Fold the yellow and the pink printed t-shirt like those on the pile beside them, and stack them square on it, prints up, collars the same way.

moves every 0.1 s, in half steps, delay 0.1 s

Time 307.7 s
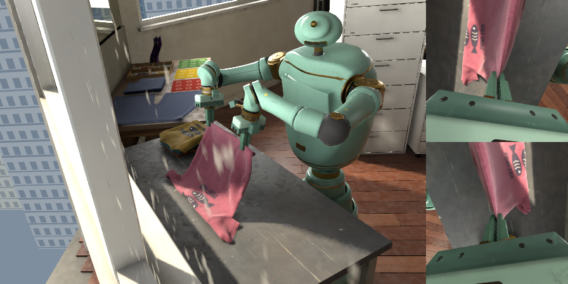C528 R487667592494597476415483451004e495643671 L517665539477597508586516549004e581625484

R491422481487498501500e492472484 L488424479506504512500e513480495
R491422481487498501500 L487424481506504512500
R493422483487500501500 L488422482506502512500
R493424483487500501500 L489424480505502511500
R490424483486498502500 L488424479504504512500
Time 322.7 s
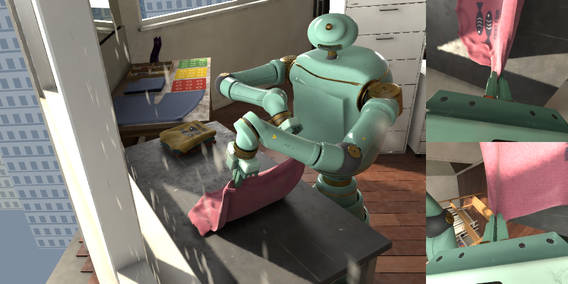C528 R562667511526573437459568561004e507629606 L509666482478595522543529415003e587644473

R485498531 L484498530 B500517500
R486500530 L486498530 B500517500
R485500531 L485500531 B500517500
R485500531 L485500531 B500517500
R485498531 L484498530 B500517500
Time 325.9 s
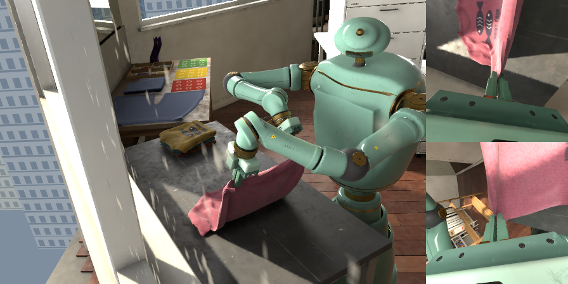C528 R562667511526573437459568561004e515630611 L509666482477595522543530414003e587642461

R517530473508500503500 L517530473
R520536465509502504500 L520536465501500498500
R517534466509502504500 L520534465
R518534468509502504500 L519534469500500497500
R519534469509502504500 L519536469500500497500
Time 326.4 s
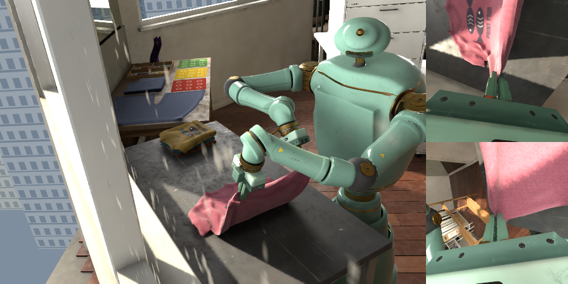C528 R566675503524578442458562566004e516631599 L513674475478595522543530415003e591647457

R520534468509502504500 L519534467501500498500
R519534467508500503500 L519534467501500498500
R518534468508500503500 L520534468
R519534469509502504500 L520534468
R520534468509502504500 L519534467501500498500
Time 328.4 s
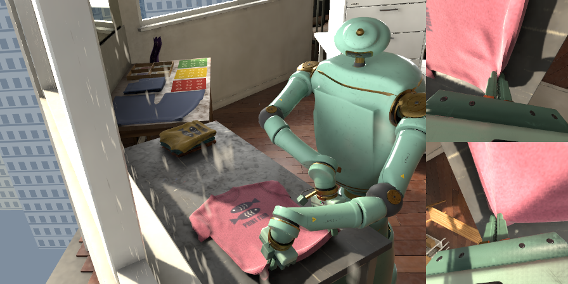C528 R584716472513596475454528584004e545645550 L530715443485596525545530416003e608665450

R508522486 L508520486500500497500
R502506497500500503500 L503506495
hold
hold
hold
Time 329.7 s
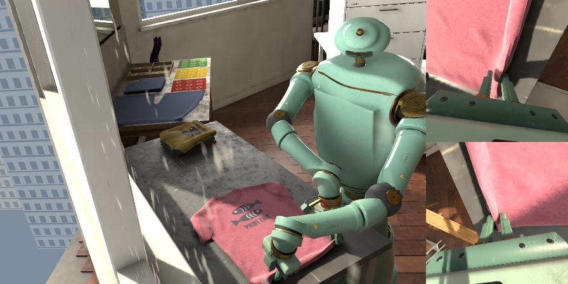C528 R585719469512597478454525585031e552648546 L531718440486596526545529416035e607665450

R503496500498500499523 L503496500500500500522
R503494500498500499500 L501494498
R501490498497500498505 L501492498500500500506
R501468498 L501468498494500498500
R500442500498500499506 L503442500491500496505
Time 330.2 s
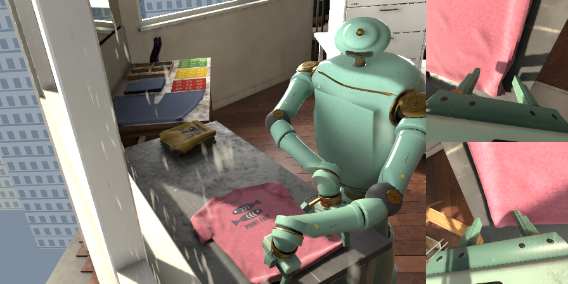C528 R585718468514596476454528584071e551648547 L532717439486596526546529416071e607665450

R502430501497500500500 L503428500489500495500
R499432504497498500500 L503430500489498492500
R480450525499486502500 L508450506493486493500
R458472546502472504504 L515472513496472495504
R447482558503466507500 L519482518499466494500
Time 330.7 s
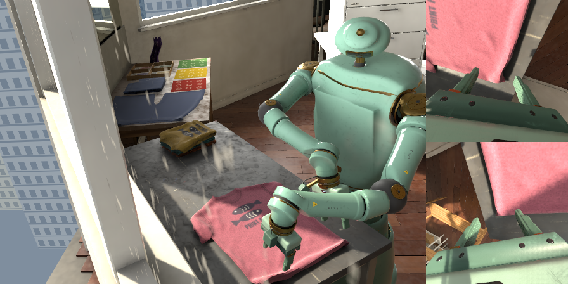C528 R582702472514596475448529580081e545639549 L533701440490598516553519417080e608659446

R446482559503466507500 L522482518499466494500
R446482559503466507500 L522482518499466494500
R444484561504464508503 L522484518499466494504
R444484561504464508500 L520482517499466494500
R444484561503464507500 L520482517501466496500
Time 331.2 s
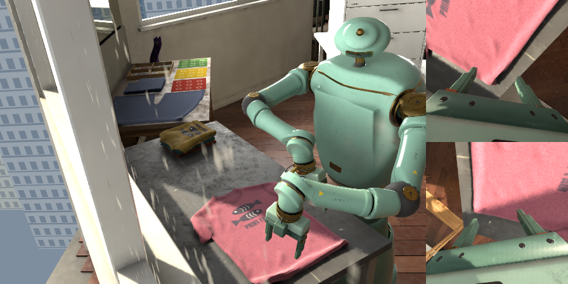C528 R567697487514597481423523560084e532636562 L539696444490599511578515439084e614659442

R446484559504466505500 L520482517501466496500
R446484559505466506504 L521482515499466494503
R446484559504464508500 L521482515499466494500
R443482560503464507500 L520480517498466496500
R443482560503464507500 L519482518499466494500
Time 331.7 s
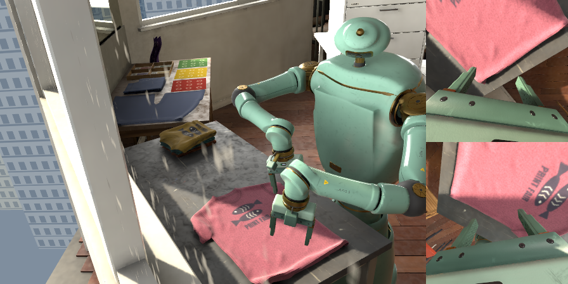C528 R553693503513598488407516533088e523633577 L544692448491599507594511467087e619655438

R444484561504466508504 L520482517499466494504
R444486561504466508500 L523482516499466494500
R443484560504464508500 L523480516499466494500
R443482560503464507500 L520482517499466494500
R443482560503464507503 L520482517499464494504
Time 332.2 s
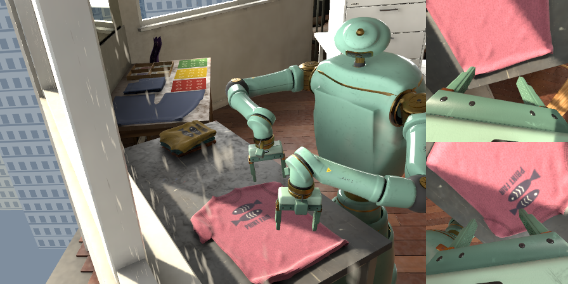C528 R537688519509599494400510501092e517631592 L549687453494600504600506498091e621649434

R443484560504466508500 L522482518498466496500
R444484558503466510500 L522482518498466496500e505482493
R444482558501466508500 L521482515499466494500
R444484558503466507504 L520480517499466494503
R444484558504466508500 L522480518499466494500
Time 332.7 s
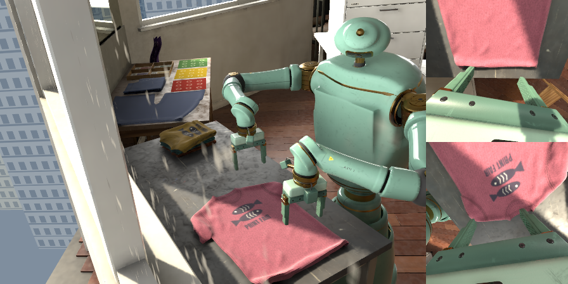C528 R522683535504600498405503469099e515630607 L555682457497600500595502530098e623643432

R449484555504468508500 L520482517499468494500
R468488534502480504500 L513490509500480497500
hold
hold
hold
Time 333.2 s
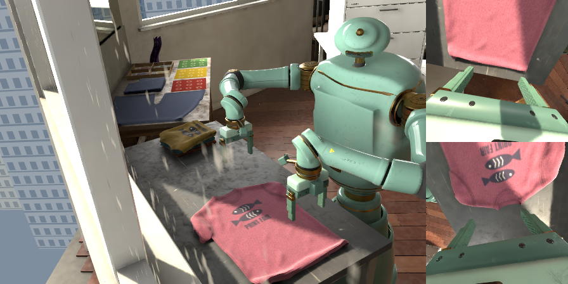C528 R513681544500600500412500452099e516629617 L558680460500600500588500548098e623638431

R509530509500500500487 L515528506500500500487
R518560516500500500474 L531558512500500500474
R523572519 L538572512
R522570518499500502486 L536570511500500500487
R522570518 L535570513
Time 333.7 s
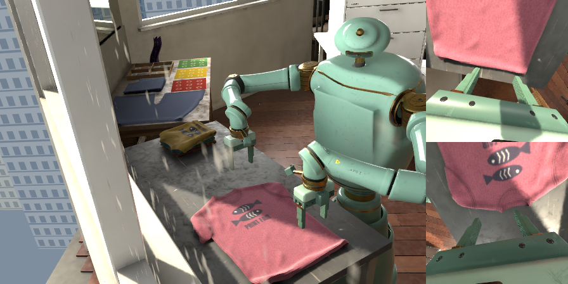C528 R516693547500600500412500452060e516635619 L564692462500600500588500548060e628644431

R523570519500500500487 L535570513500500500486
R523572519 L536570511e535546505
R520566517 L535566510
R514540512 L521540508
L509512504
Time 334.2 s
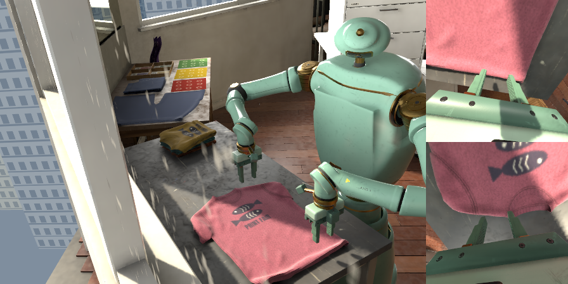C528 R522711552500600500412500452046e519647623 L573710465500600500588500548045e637656431

L502500501
hold
R500502500 L500502500
R506518502 L505518496
R512536504 L506536495
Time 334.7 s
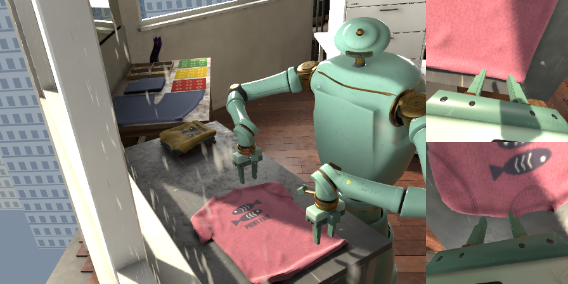C528 R522713552500600500412500452046e519648624 L573711465500600500588500548045e637656432

R510542503 L505540496
R504538501500502500500 L503538500
R502532501 L500532500
R500524500 L500522500
R499512502 L502512501
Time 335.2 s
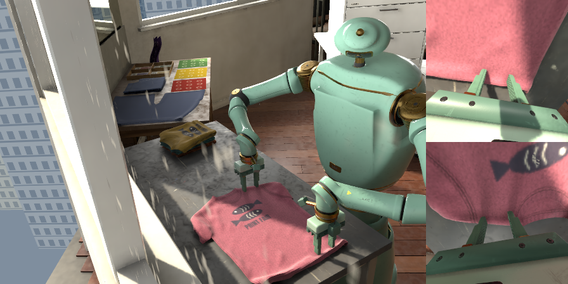C528 R524723552500600500412500453046e521653624 L574721464500600500588500548045e639661433

hold
hold
hold
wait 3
R502502501500500500490 L501502498501500498492
R502502501500500500490
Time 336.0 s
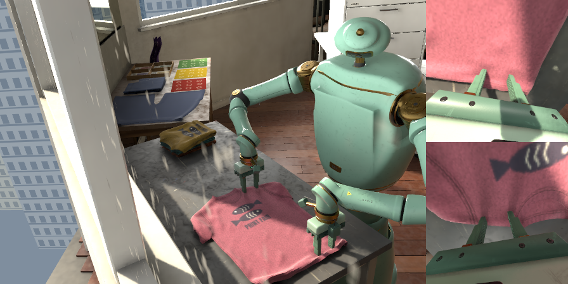C528 R524723552500600500412500453046e521654624 L574722464500600499588500548044e639662434

R500500500500500500490 L502502501
R500500500500500500504 L502502501500500500500
hold
R502502501
L502502501500500500503
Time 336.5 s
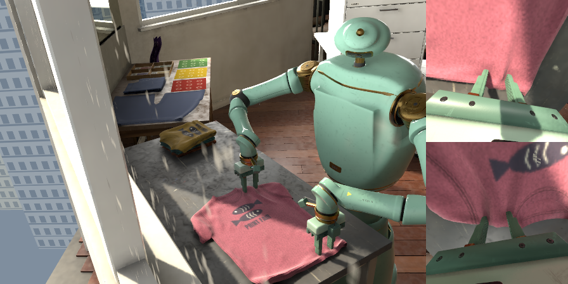C528 R524723552500600500412500452040e521654624 L574722464500600500588500548038e639662434

hold
hold
R502502501501500498491 L500502500501500498490
L500502500501500498490
R500502500500500500500 L502502501500500500504
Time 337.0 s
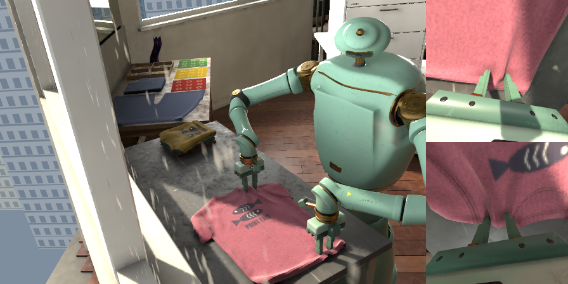C528 R524723552500600500412500452031e521654624 L574722464500600500588500547031e639662434

R500502500500500500503
hold
R500500500500500500492 L500502500500500500490
L500502500500500500490
hold
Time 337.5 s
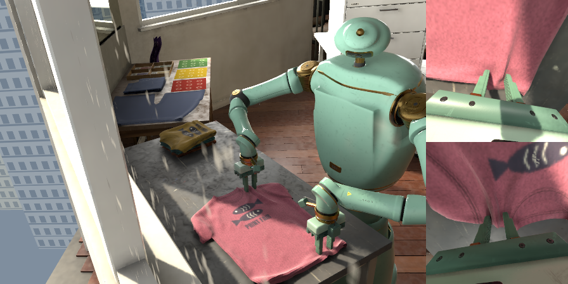C528 R524723552500600500412500452026e521654624 L574722464500600500588500547025e639662434

L503502500501500498504
R502502501500500500495 L503502500501500498497
hold
hold
hold
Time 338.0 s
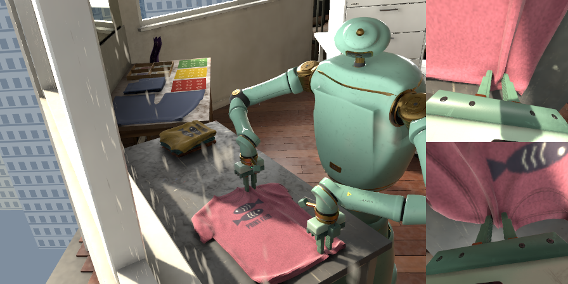C528 R524723552500600500412500452022e521654624 L574722464500600500588500547022e640662434

R500502500500500500494 L502502501500500500492
hold
hold
R502502501500500500494 L500502500500500500495
hold
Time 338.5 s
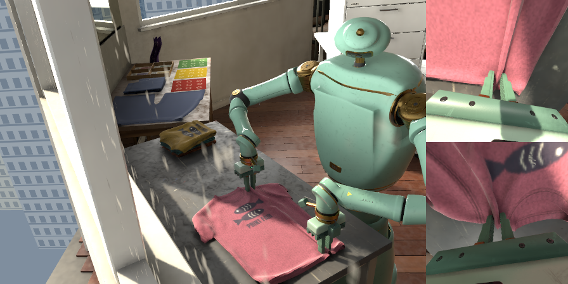C528 R524723552500600500412500452010e521654624 L574722464500600500588500547010e640662434

hold
R500502500501500498497 L500502500500500500497
L500502500500500500497
R500502500500500500503
hold
R500502500500500500495
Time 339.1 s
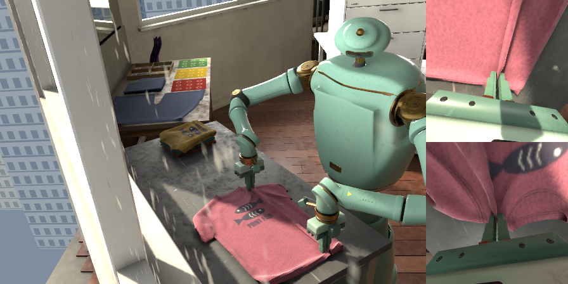C528 R524723552500600500412500452006e521654624 L574722464500600500588500547006e640662434

hold
hold
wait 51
R500490500 L503492500
R500480500 L503482500
R500474500 L500474500
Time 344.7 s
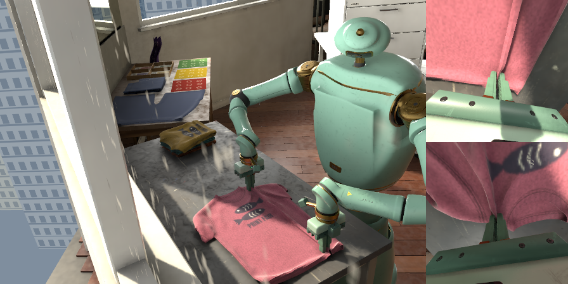C528 R524723552500600500412500452004e521654624 L574721464500600500588500547005e640662433

R502470501 L500470500
R502458501500500503500 L498458499
R502446501499500504500 L495446497498498503500
R500440503498500503500 L496438495
R500438503498500503500 L496438495498500503500
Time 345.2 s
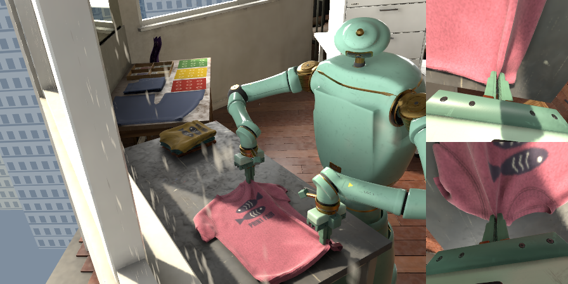C528 R524713552498600499412498453004e519648625 L573711464499600499588502548005e639656431

R500438503 L495440497498500503500
R502438501499500504500 L497440498498500503500
R503438502498500506500 L500438500497500505500
R505436503498500506500 L504436501497500505500
R507436505497500505500 L506434502497500508500
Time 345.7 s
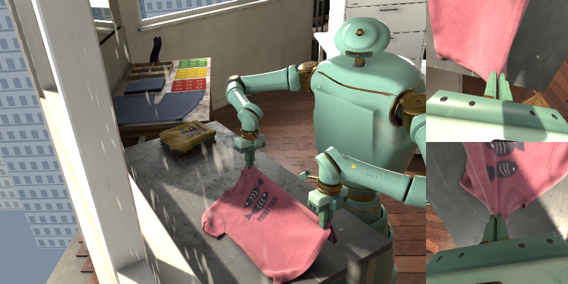C528 R524696553494600497412493453004e518638626 L573695463495600497588506548005e638647429

R507436505495498507500 L507436505497500508500
R508436503497498508500 L507436505495500507500
R507438505498500506500 L505436503497500505500
R507436505498500506500 L506436502497500505500
R507436505497500508500e502466504 L508436503495500507500
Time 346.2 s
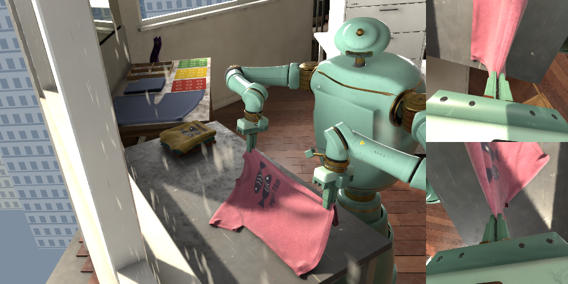C528 R525678554488599493413487453004e518627628 L574677464488599493587514547005e639637427

R508436503495500507500 L508434503495500507500
R509436504495500507500 L507436505497500508500
R513436506497500508500 L511436508497500508500
R519438511497500508500 L517438510497500505500
R521438512497500508500 L520438509497500505500
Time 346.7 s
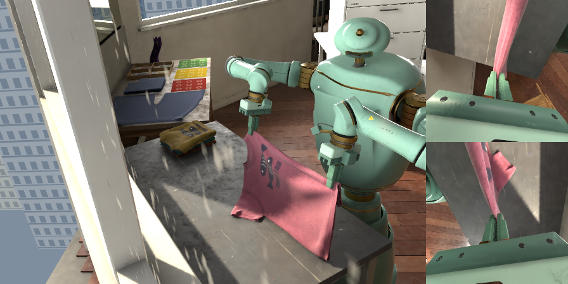C528 R528661555482598490414479453004e519617630 L576660465481598490586521547005e640626426

R521438512498500506500 L521438512495500507500e510466500
R522440511497500505500 L522438511495500507500
R522440511495500507500 L520438509495500507500
R521438512497500508500 L519438511497500508500
R521436512497500508500 L519438511497500508500
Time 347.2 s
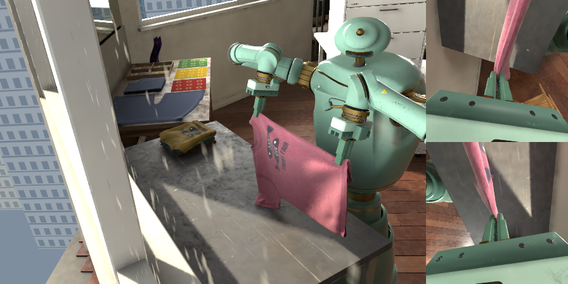C528 R533644558475596486416472454004e523604633 L582643468475596486584528546005e643616427

R522438511497500508500 L522438511497500505500
R519442511498500506500 L519442511497500505500e517454510
R511464508498500503500 L511464508e514468508
L503486502
hold
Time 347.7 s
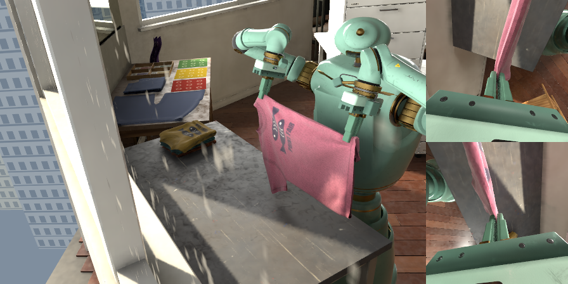C528 R538629561470594484417466455004e528594635 L587628471470594484583534545005e647605429

hold
hold
hold
L502500501
hold
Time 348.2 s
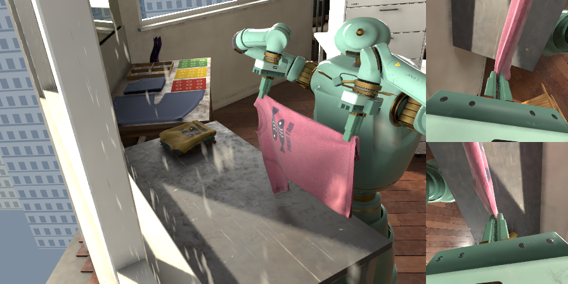C528 R538629561470594484417466455004e528594635 L587628470470594484583534545005e647605429

hold
hold
hold
hold
hold
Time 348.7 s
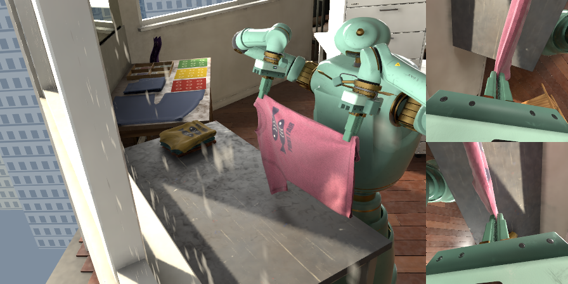C528 R538629560470594484417466455004e528594635 L587628471470594484583534545005e647605429

hold
hold
hold
hold
hold
